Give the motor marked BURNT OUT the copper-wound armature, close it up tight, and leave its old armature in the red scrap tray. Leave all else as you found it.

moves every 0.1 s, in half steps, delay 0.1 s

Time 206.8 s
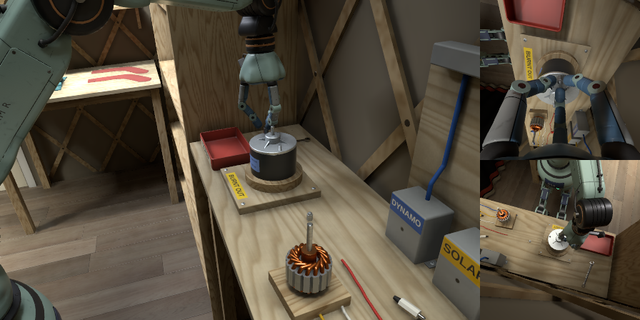C529 R510577431503599490598495481014t500485646i513507647m487508646e440504383

R500500500505616488500
R500500500503616488500
R500500500503614490500
R500506500503614490500
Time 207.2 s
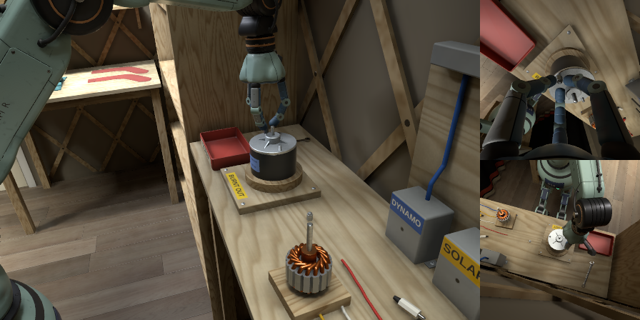C529 R510577431503599490538490408014t500485646i513507647m487508646e440504383

R500510500503610490500
R500512500502568494500
R500510500500522498500
R500506500500504498500
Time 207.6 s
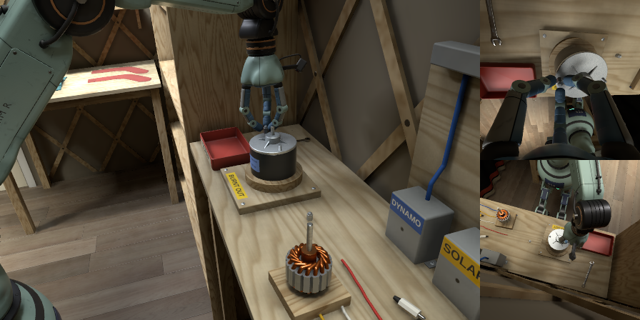C529 R510579431503599490477491403014t500485646i513507647m487508646e440504383

hold
hold
Rt500505500i496498500m503498500
hold
